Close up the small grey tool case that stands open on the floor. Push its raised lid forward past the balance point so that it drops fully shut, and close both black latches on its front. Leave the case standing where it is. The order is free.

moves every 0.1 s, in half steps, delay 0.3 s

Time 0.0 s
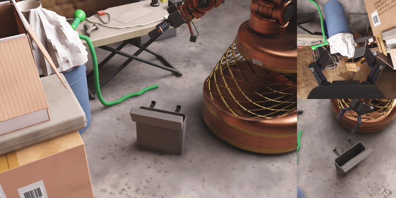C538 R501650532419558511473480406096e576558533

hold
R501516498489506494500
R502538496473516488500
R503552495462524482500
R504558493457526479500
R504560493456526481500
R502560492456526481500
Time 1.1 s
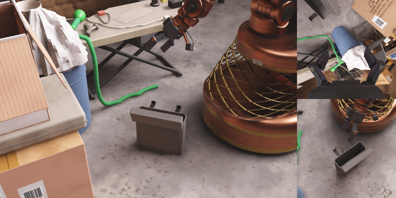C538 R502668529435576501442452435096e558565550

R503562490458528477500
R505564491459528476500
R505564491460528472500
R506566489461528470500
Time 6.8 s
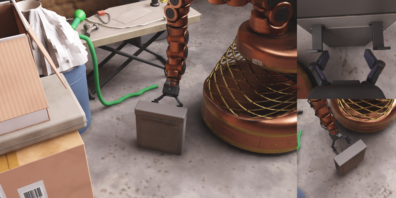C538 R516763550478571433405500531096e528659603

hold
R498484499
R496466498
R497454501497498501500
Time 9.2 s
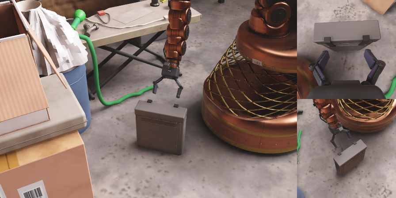C538 R515733547479575437405499531096e534635614

R503476504
R500492500
R500500500
hold
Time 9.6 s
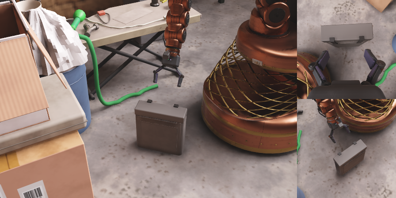C538 R516722550482581444405500531096e536619614

hold
hold
hold
hold
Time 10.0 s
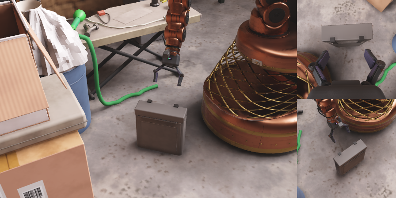C538 R516722550482581444405500531096e535618613

hold
hold
hold
hold
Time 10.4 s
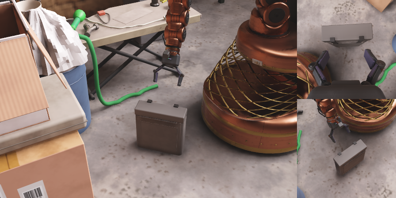C538 R516722550482581444405500531096e535618613

hold
hold
hold
hold
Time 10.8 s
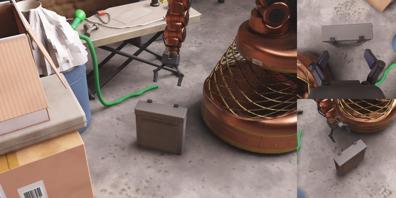C538 R516721550482581444405500531096e535618613

done
